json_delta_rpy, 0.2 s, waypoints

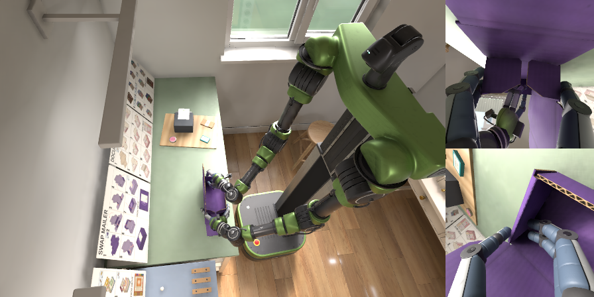R 468 -154 55, 33 -55 -77, -31 71 -64, 26, tips 0 -22 145, 12 21 147, -12 21 146. L 458 23 40, -7 -81 -58, 100 -8 -1, 124, tips 0 76 145, 12 -65 149, -12 -65 149. Base. Camera 591 453 1387, -15 -51 -85, -98 18 6

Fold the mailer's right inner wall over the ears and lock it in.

{"right": {"position": {"x": -0.6, "y": 1.0, "z": -0.7}, "rotation": {"roll": -0.1, "pitch": 0.2, "yaw": 0.1}, "grip": 0.09, "thumb": {"thumb_x": 0.0, "thumb_y": 4.3, "thumb_z": -1.0}, "index": {"index_x": 0.0, "index_y": -4.8, "index_z": -1.3}, "middle": {"middle_x": 0.0, "middle_y": 0.0, "middle_z": 0.3}}, "left": {"position": {"x": 0.7, "y": 3.9, "z": 0.0}, "rotation": {"roll": 0.0, "pitch": 0.1, "yaw": 0.1}, "grip": 0.97, "thumb": {"thumb_x": 0.0, "thumb_y": -1.4, "thumb_z": 0.2}, "index": {"index_x": 0.0, "index_y": 0.7, "index_z": -0.8}, "middle": {"middle_x": 0.0, "middle_y": 0.4, "middle_z": 0.2}}, "base": {"forward": 0.0, "left": 0.2, "turn_left": 0.0}}
